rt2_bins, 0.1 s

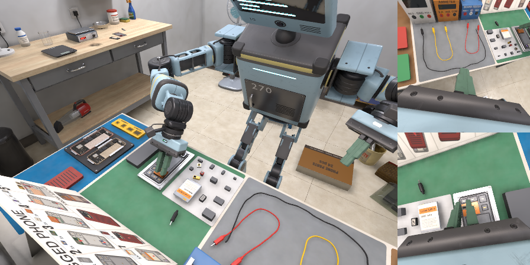R 665 -161 900, 51 -1 -86, -1 -100 1, 12. L 457 305 1042, 58 -27 -77, -44 -90 -1, 0. Base. Camera 984 209 1452, -63 -44 -64, -57 82 0

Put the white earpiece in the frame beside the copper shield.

0 132 128 127 128 128 128 234 128 128 128 128 128 128 255 128 128 128
